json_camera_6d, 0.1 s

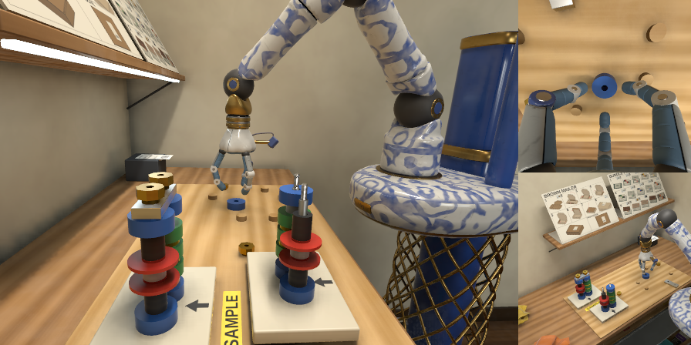R -57 33 796, -3 97 25, -44 21 -87, 58, tips 0 -37 146, 32 18 147, -32 19 146. Base. Camera 300, 4 -97 -25
{"arm": {"position": [-0.057, 0.033, 0.796], "rotation": [0.896, 0.138, -0.422, -0.443, 0.208, -0.872], "gripper": 0.058, "thumb": [0.000, -0.037, 0.146], "index": [0.032, 0.018, 0.147], "middle": [-0.032, 0.019, 0.146]}, "base": [0.000, 0.000, 0.000]}

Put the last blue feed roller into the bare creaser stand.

{"arm": {"position": [-0.058, 0.037, 0.796], "rotation": [0.896, 0.142, -0.421, -0.443, 0.207, -0.872], "gripper": 0.058, "thumb": [0.000, -0.037, 0.146], "index": [0.032, 0.019, 0.147], "middle": [-0.032, 0.019, 0.146]}, "base": [0.000, 0.000, 0.000]}
